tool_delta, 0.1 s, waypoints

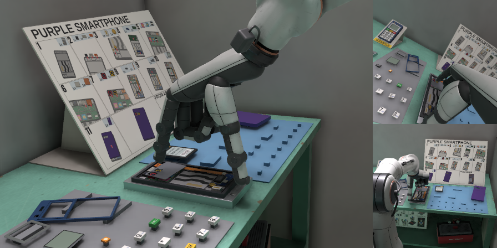R 6 276 668, -7 100 -7, -81 -2 59, 95, tips 22 -12 176, 22 147 176, 9 61 105, -14 57 93, -30 56 84. Base. Camera 1098, -2 30 95, 100 5 0

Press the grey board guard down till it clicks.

R500500500500500500504t500496499i500501500m500500501r500500500l501500500 B500500500
